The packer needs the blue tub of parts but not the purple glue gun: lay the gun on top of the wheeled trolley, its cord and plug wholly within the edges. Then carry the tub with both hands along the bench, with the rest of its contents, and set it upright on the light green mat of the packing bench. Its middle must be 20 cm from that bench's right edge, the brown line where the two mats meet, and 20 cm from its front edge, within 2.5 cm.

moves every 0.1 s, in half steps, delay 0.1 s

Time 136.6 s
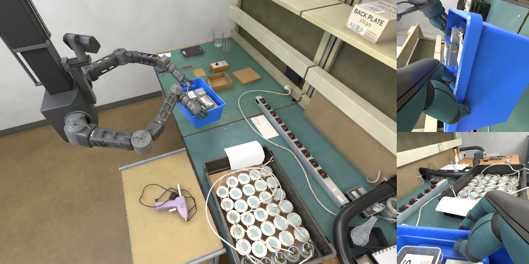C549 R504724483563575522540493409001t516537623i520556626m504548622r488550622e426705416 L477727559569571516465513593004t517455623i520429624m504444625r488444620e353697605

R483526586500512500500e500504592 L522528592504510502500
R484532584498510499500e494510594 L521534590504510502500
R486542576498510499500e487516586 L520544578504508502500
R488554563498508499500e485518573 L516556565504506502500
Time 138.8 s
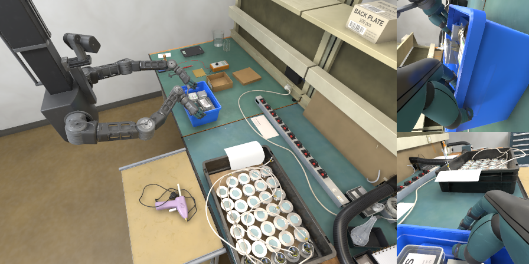C549 R500750506565574515530493405024t516526624i520568626m503563624r488565622e421714443 L482753585570571510475512596035t517473624i521416625m504430625r488434620e356714600

Ri501508500r500511500 Lt498513501i500490500r500486501
Ri501500500m501503501 Li500506500
Rt499498500 Li500512500
Li500512500
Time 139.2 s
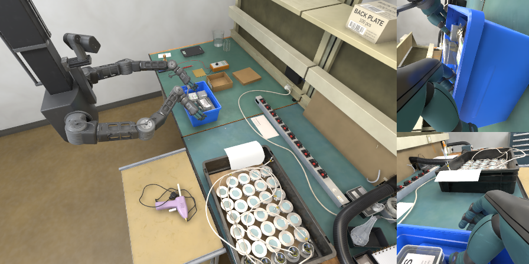C549 R500750506565575514530493405043t515518624i521576625m504575625r488575622e421714443 L482753584570571510475511596057t515486625i521408625m504420625r488421621e356714600

Li500510500
hold
hold
hold
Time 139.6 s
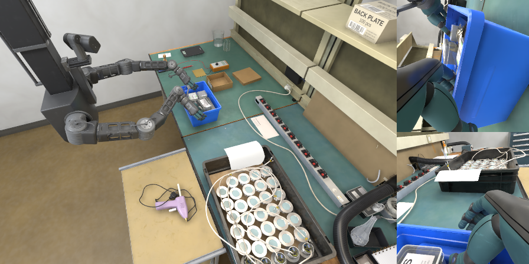C549 R500750506565575514530493405043t515517624i521576625m504575625r488576622e421714443 L482753584570571510475511596051t515486625i521420625m504420625r488420621e356714600

Rt500500501
R497492501 L498492499
R496474500t500501500 L496478498
R495450497 L494458499
R492430494500498500500 L492438498
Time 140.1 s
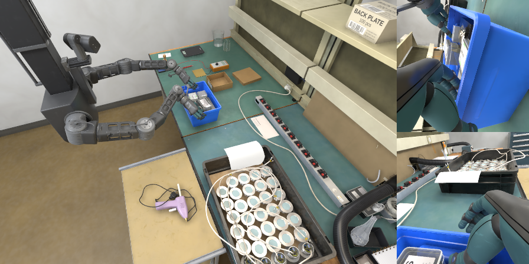C549 R499745506565575514530492405042t515518625i521576625m504575625r488576622e422713442 L481749584570571510475511596051t515486625i521420625m504420625r488420621e355712601

R485418485500490500500e518464457 L483424498
R479414471500478500500 L470416502
R475420458500470500500 L458416503e462460534
R474430455500468500500 L453424503e456464533
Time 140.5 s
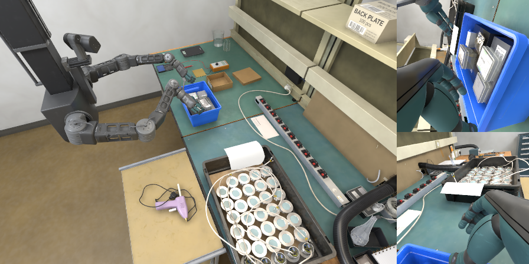C549 R495729501563575523542493409042t515518624i521576625m504575625r488576622e425707429 L476733584570571510475511596051t515486625i521420625m504420625r488420621e350705607

R477442461500470500500 L455438504e463470528
R482456470500474500500 L463450506e467480521
R487470477500482500500 L476466503
R494484490 L488484501
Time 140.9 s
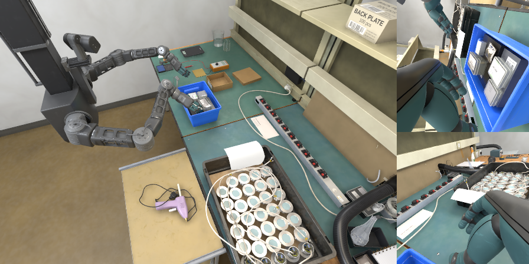C549 R491720495558574533556493418042t515518624i521576625m504575625r488576622e426704416 L469723585570571510475511596051t515486625i521420625m504420625r488420621e344701611

hold
hold
hold
hold
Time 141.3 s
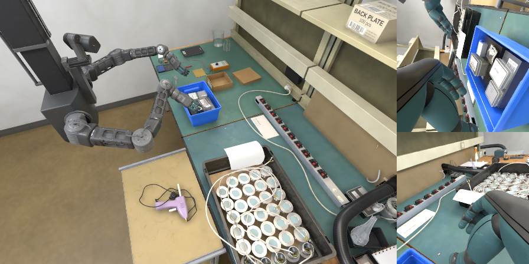C549 R491719495557574534558493419042t515518624i521576625m504575625r488576622e426704413 L468722585570571510475511596051t515486625i521420625m504420625r488420621e343700611

hold
hold
hold
hold
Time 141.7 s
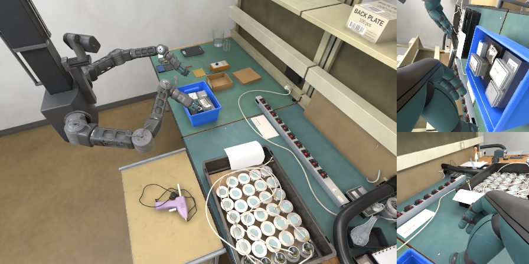C549 R491719495557574534558493419042t515518624i521576625m504575625r488576622e426704413 L468722585570571510475511596051t515486625i521420625m504420625r488420621e343700611

hold
hold
hold
hold
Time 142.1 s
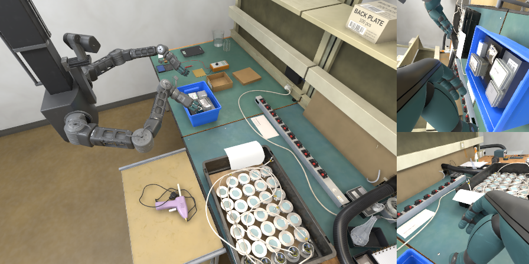C549 R491719495557574534558493419042t515518624i521576625m504575625r488576622e426704413 L468722585570571510475511596051t515486625i521420625m504420625r488420621e343700611

done
